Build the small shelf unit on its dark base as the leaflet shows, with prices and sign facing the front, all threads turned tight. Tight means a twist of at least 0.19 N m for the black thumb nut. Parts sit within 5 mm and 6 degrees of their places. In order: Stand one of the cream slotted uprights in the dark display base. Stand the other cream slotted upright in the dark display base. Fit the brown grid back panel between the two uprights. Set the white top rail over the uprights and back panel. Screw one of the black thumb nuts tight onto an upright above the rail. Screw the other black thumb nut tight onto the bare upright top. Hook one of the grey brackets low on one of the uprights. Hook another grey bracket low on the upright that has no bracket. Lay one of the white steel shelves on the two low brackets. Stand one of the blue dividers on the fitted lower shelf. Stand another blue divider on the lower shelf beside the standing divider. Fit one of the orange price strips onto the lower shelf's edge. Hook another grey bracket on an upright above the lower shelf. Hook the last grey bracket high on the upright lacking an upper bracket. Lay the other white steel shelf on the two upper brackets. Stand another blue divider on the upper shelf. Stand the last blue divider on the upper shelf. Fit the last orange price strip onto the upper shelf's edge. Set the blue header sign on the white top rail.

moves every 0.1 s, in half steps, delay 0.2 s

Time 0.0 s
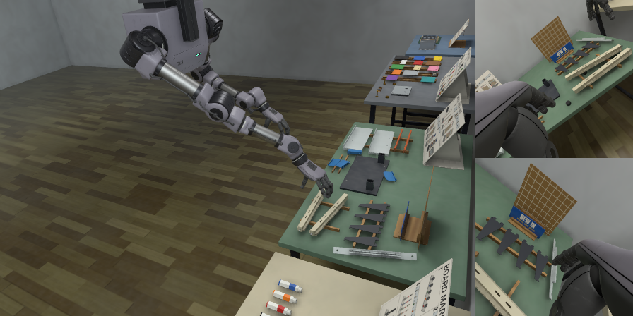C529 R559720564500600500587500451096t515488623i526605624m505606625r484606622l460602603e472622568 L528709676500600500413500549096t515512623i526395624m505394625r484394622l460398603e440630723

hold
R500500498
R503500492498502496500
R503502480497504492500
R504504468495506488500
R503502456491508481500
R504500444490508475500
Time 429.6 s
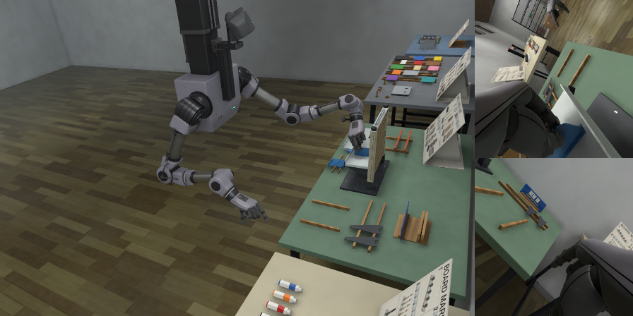C529 R493752561517596478590476463063t515493624i525600626m505543574r489540566l473537559e396720624 L631731660531590471555508583000t515460623i521448626m505448625r488457556l472460550e555699711

Lt501492498i500505498m500503499
Lt500501500i500499500m500499500
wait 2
Lt500500499i500499500m500499500
Lt500502500i500497500m500497500
Lt500507500i501491500m500492500r500501503l500501503
Lt500510501i501488500m500490500r500502506l501502505
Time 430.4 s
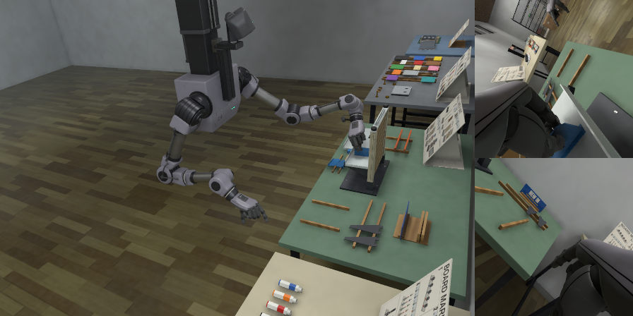C529 R493752561517596478590476463063t515493624i525600626m505543574r489540566l473537559e396720624 L631731660531590471555508583002t515462624i521446626m505446625r488457556l472460550e555699711

Lt500507500i501492499m500493500r500503507l501502506
Lt500503500i500497499r500501505l500501505
Lr500500504l500501504
L500498500
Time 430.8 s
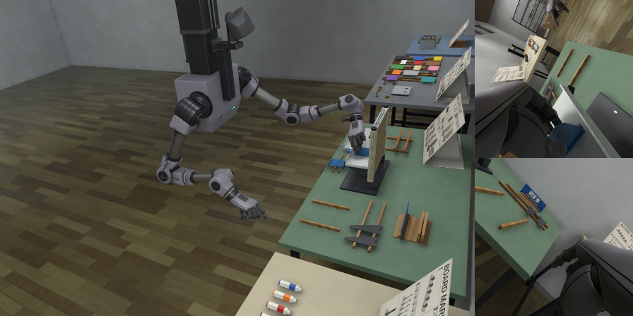C529 R493752561517596478590476463063t515493624i525600626m505543574r489540566l473537559e396720624 L631731660531590471555508583020t515471624i522435626m505436625r489459562l473462555e555699711

L498494502r500500502
L496488504
L493480508
L491472509
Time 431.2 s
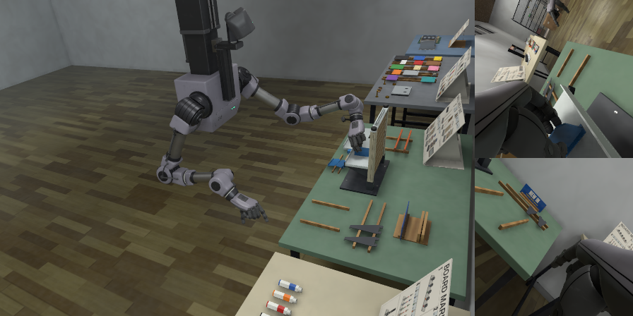C529 R493752561517596478590476463063t515493624i525600626m505543574r489540566l473537559e396720624 L631731660531590471555508583021t515471624i522435625m505436625r489459566l473463559e555699711

L491472509
L491478507
L494488504
L498496502
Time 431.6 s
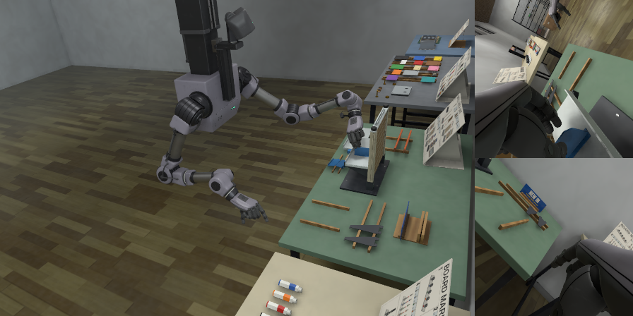C529 R493752561517596478590476463063t515493624i525600626m505543574r489540566l473537559e396720624 L629726662531590471555508583021t515471624i522435625m505436625r489460566l473463559e555699714

hold
hold
R494500496500506502500 L492498503500494500500
R485500487502512504500 L481496507500486502500
R475502480503518508500 L469498510500476504500
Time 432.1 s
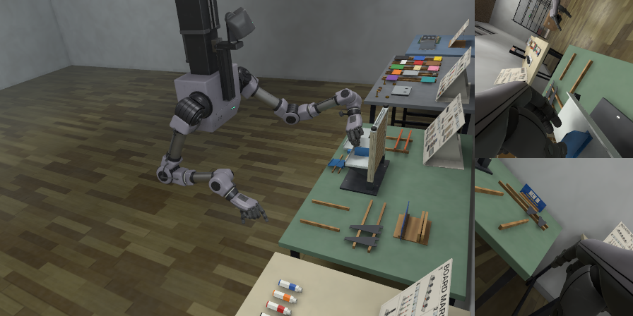C529 R493752561517596478590476463063t515493624i525600626m505543574r489540566l473537559e396720624 L629724662531590471555508583021t515471624i522435625m505436625r489460566l473463559e555699715

R470502474503524510500 L459502509498470504500
R468502470503530512500 L453508511498466504500
R464502465505532512500 L449516514498462506500
R462502465505532510500 L449522512496462506500
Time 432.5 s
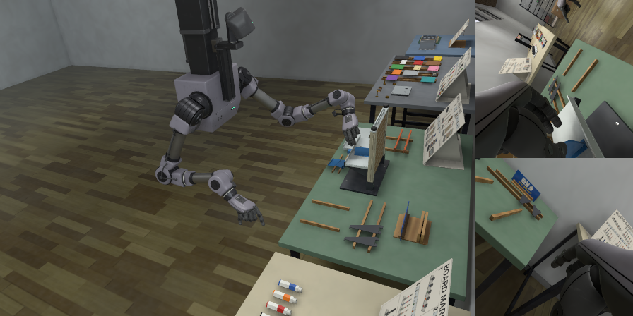C529 R488753557509597478585481451063t515493624i525600626m505543574r489540566l473537559e395719622 L623724664534591475541509591021t515471624i522435625m505436625r489460566l473463559e548706722

R460502463505534510500 L447528512494464506500
R462502465503532510500 L445532516496464506500
R468502470503528508500 L449534518496462506500
R476502474502522506500 L448536520494462506500
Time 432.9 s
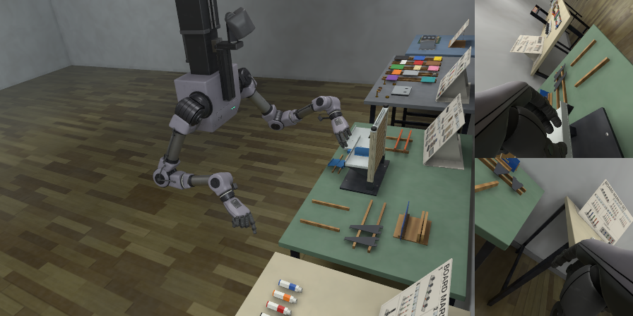C529 R480753550497598481572489432063t515493624i525600626m505543574r489540566l473537559e393719614 L612728667536592483514513598021t515471624i522435625m505436625r489460566l473463559e534715732

R481502479500518504500 L446538524494462506500
L446536528494464506500
R498500498 L446534530494464506500
R500500500 L444532532492462505500
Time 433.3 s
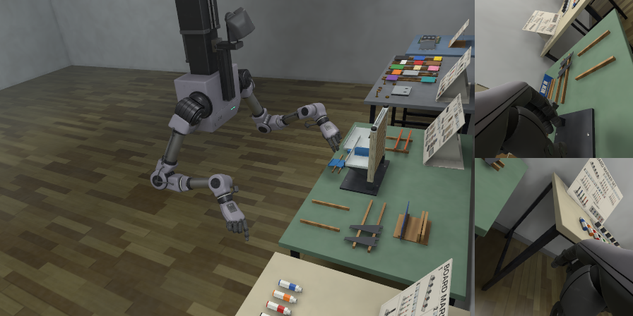C529 R474753544490598484560493420063t515493624i525600626m505543574r489540566l473537559e392718608 L601735672536593489486517598021t515471624i522435625m505436625r489460566l473463559e517721739

L444530532491462507500
L443530534491464507500
L443530536492464505500
L441528538494464506500
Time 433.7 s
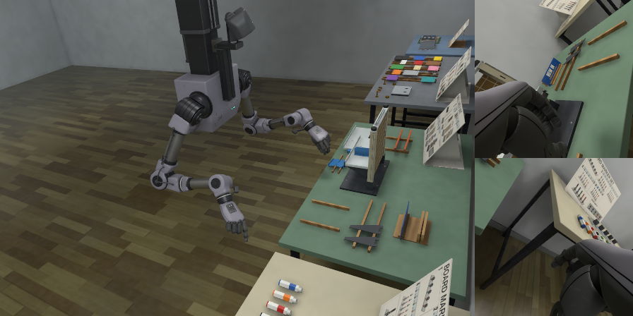C529 R473754544489598484559493419063t515493624i525600626m505543574r489540566l473537559e392718608 L589742679534594493459521589021t515471624i522435625m505436625r489460566l473463559e498723744

L441528538493464508500
L445526536491464507500
L450522533492468505500
L458518527496476504500
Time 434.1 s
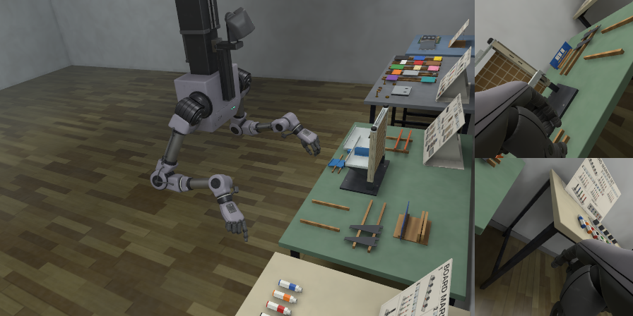C529 R473754544489598484559493419063t515493624i525600626m505543574r489540566l473537559e392718608 L577748687531595496436524573021t515471624i522435625m505436625r489460566l473463559e478722745

L471514520498482502500
L485508511498490502500
hold
hold
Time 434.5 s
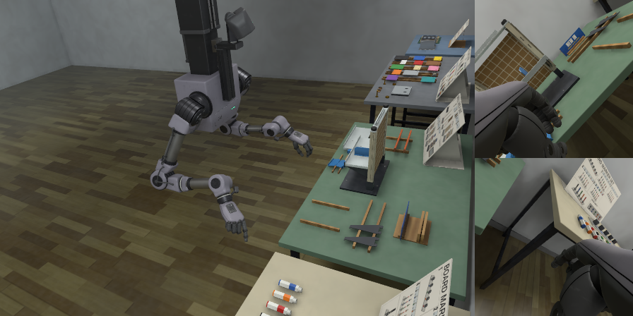C529 R473754544489598484559493420063t515493624i525600626m505543574r489540566l473537559e392718608 L567752693528596497423524558021t515471624i522435625m505436625r489460566l473463559e463719744

hold
hold
B500500503
B501499507
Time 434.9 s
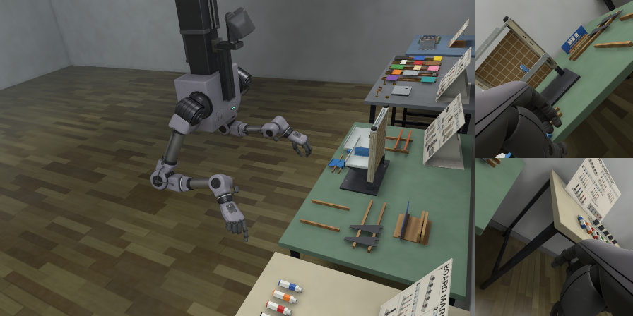C529 R474754544489598484559493420063t515493624i525600626m505543574r489540566l473537559e392718608 L567752694528596497422524557021t515471624i522435625m505436625r489460566l473463559e463719744

B501499513
B501499519
B501499524
B501498529
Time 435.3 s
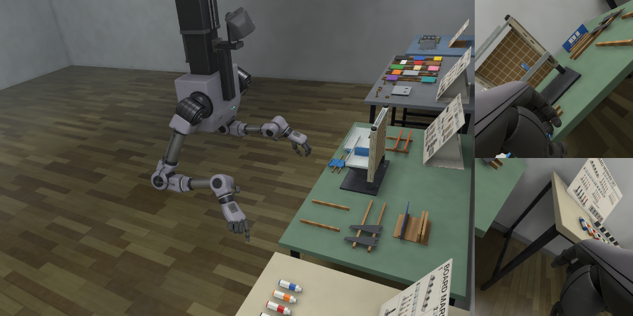C529 R476754544490598484561493421063t515493624i525600626m505543574r489540566l473537559e393718607 L567752696528596498421524556021t515471624i522435625m505436625r489460566l473463559e461719744

B501497534
B502497539
B502497544
B502497549
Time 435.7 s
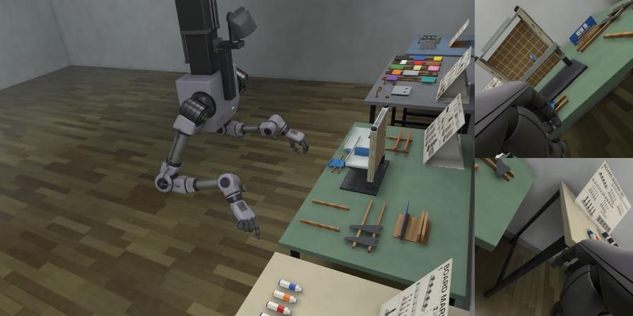C529 R487754545491598483567493426063t515493624i525600626m505543574r489540566l473537559e399718601 L564752704528596500416524549021t515471624i522435625m505436625r489460566l473463559e455719744

B502497553
B503496558
B503496562
B503496565
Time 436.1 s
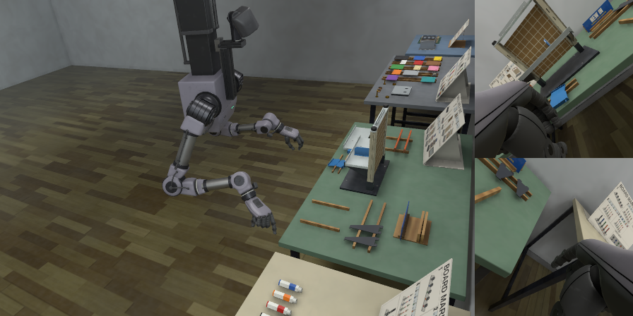C529 R504754550493598482577493436063t515493624i525600626m505543574r489540566l473537559e409718593 L558752718528596504410524537021t515471624i522435625m505436625r489460566l473463559e445719742

B503496569
B503495572
B503495574
L500500498 B504495577
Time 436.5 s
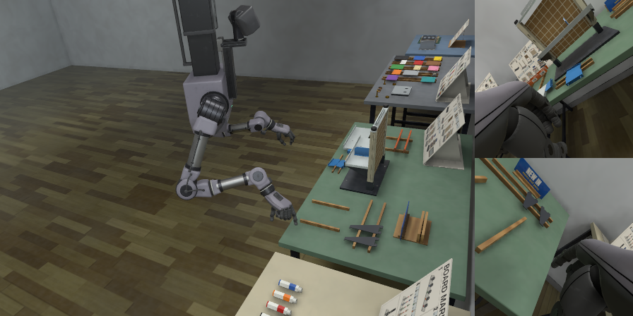C529 R527754560497598481588493452063t515493624i525600626m505543574r489540566l473537559e426718583 L547752735526596509405524518021t515471624i522435625m505436625r489460566l473463559e431719737

B504495580
B504494584
B504494585
B504495585
